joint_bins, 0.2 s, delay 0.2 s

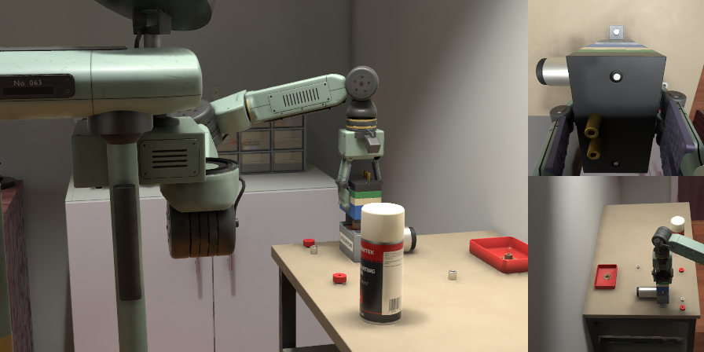R joints -90 108 71 105 67 103 68, 596 244 126, 0 0 -100, -100 -1 0, 56. Torso joints 597. Base. Camera 92 -1206 486, 20 96 -20, 98 -20 -1

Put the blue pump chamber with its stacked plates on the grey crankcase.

127 126 130 131 130 126 128 100 128 128 128 128
